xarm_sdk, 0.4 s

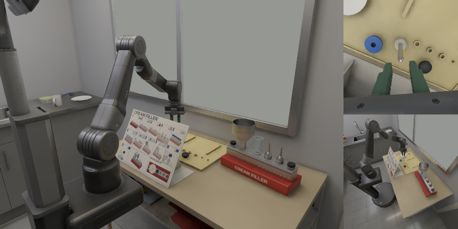R 594 124 168, 0 -1 -100, 57 -83 1, 27. Base. Camera -298 -807 665, 65 70 -32, 73 -69 -2
arm.set_servo_cartesian([594.0, 124.5, 168.1, 179.5, 0.5, 34.4])
arm.set_gripper_position(207)
base.move(0.0, 0.0, 0.0)

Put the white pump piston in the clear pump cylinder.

arm.set_servo_cartesian([593.1, 126.8, 153.6, 179.9, 0.2, 35.0])
arm.set_gripper_position(184)
base.move(0.0, 0.1, 0.0)
